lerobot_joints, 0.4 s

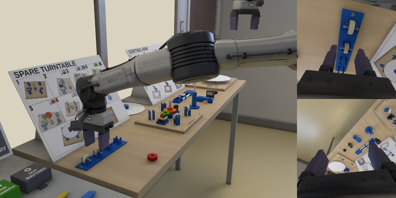R joints 115 -3 -94 63 -66 97 -113, 532 101 1175, 0 0 -100, 0 100 0, 94. L joints 58 90 -80 63 101 -70 -79, 326 783 852, 0 0 -100, 77 64 0, 44. Torso joints 286. Base. Camera -443 905 1217, 90 -34 -29, -36 -93 -1
{"right_j1.pos": 114.6, "right_j2.pos": -3.0, "right_j3.pos": -93.7, "right_j4.pos": 63.3, "right_j5.pos": -65.7, "right_j6.pos": 96.6, "right_j7.pos": -113.2, "right_grip.pos": 100, "left_j1.pos": 57.6, "left_j2.pos": 89.7, "left_j3.pos": -80.2, "left_j4.pos": 63.0, "left_j5.pos": 100.7, "left_j6.pos": -69.8, "left_j7.pos": -78.8, "left_grip.pos": 47, "t1.pos": 286.4, "forward.pos": 0.0, "left.pos": 0.0, "turn_left.pos": 0.0}

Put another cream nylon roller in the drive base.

{"right_j1.pos": 114.6, "right_j2.pos": -3.0, "right_j3.pos": -93.7, "right_j4.pos": 63.2, "right_j5.pos": -65.7, "right_j6.pos": 96.6, "right_j7.pos": -113.2, "right_grip.pos": 100, "left_j1.pos": 54.9, "left_j2.pos": 87.5, "left_j3.pos": -81.8, "left_j4.pos": 60.8, "left_j5.pos": 102.8, "left_j6.pos": -66.0, "left_j7.pos": -79.7, "left_grip.pos": 47, "t1.pos": 286.4, "forward.pos": 0.0, "left.pos": 0.0, "turn_left.pos": 0.0}
